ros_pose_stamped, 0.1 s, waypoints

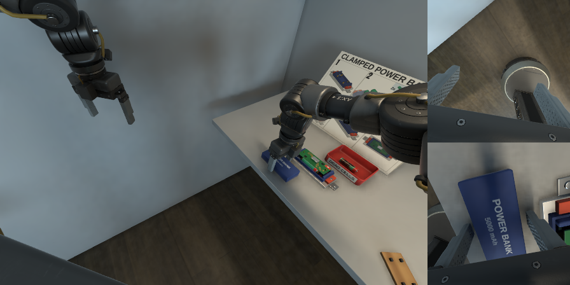R 626 -80 18, 0 0 -100, 73 -68 0, 78. L 463 418 247, 0 0 -100, 0 -100 0, 110. Camera 128 23 583, 67 20 -72, 28 -96 0
right_pose: {position: {x: 0.6258, y: -0.0805, z: 0.0176}, orientation: {x: -0.918, y: -0.397, z: 0.001, w: 0.000}}
right_gripper: {position: 0.0778}
left_pose: {position: {x: 0.4632, y: 0.4176, z: 0.2471}, orientation: {x: 1.000, y: 0.000, z: 0.000, w: 0.000}}
left_gripper: {position: 0.1100}

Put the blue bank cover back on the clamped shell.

right_pose: {position: {x: 0.6259, y: -0.0804, z: 0.0176}, orientation: {x: -0.917, y: -0.398, z: -0.002, w: 0.000}}
right_gripper: {position: 0.0378}
left_pose: {position: {x: 0.4633, y: 0.4180, z: 0.2474}, orientation: {x: 1.000, y: -0.001, z: 0.000, w: 0.000}}
